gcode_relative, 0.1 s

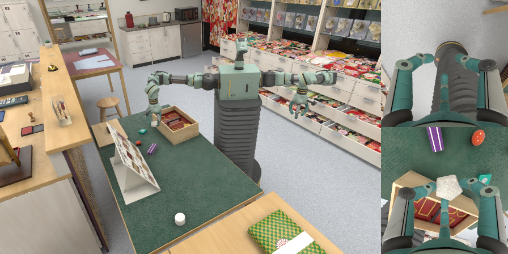R 287 -582 151, -1 -1 -100, -84 -54 1, 45, tips 0 -26 147, 36 20 147, -21 13 147. L 330 330 200, 0 1 -100, 89 -46 0, 50, tips 0 33 146, 28 -17 147, -29 -16 146. Base. Camera 1620 -316 972, -84 -2 -55, 0 100 -4

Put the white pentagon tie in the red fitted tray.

T1 G91 G1 X-1.4 Y7.9 Z-0.3 A-0.1 B0.0 C4.0 S30.8
T2 G91 G1 X0.0 Y0.0 Z0.0 A0.0 B0.0 C0.0 S50.1
